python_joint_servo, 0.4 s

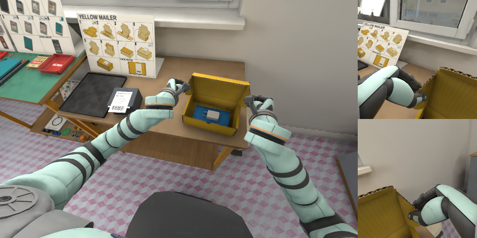R joints 34 22 -29 129 17 -111 150, 544 -122 856, 68 45 -57, 55 -83 0, 0, tips 14 33 104, 19 45 105, 4 44 105. L joints 39 30 -31 125 24 -97 144, 567 102 856, 58 -58 -57, -71 -70 -1, 0, tips 14 -32 104, 17 -44 104, 4 -43 106. Torso joints 149. Base. Head 14 45. Camera 199 20 1243, 49 17 -86, 24 -97 -6
right.servo_j([0.588, 0.387, -0.512, 2.246, 0.291, -1.931, 2.619])
right.gripper.move(0.000)
right.move_thumb(0.014, 0.033, 0.104)
right.move_index(0.019, 0.045, 0.105)
right.move_middle(0.004, 0.044, 0.105)
left.servo_j([0.675, 0.530, -0.536, 2.174, 0.417, -1.690, 2.514])
left.gripper.move(0.000)
left.move_thumb(0.014, -0.032, 0.104)
left.move_index(0.017, -0.044, 0.104)
left.move_middle(0.004, -0.043, 0.106)
torso.move(0.149)
base.move(0.000, 0.000, 0.000)
head.move(0.249, 0.782)

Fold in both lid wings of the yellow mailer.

right.servo_j([0.567, 0.233, -0.548, 2.195, 0.108, -1.960, 2.615])
right.move_thumb(0.015, 0.050, 0.096)
right.move_index(0.017, 0.034, 0.101)
right.move_middle(0.004, 0.036, 0.102)
left.servo_j([0.672, 0.418, -0.592, 2.158, 0.303, -1.801, 2.598])
left.move_thumb(0.014, -0.048, 0.098)
left.move_index(0.017, -0.034, 0.100)
left.move_middle(0.004, -0.034, 0.101)
head.move(0.246, 0.782)
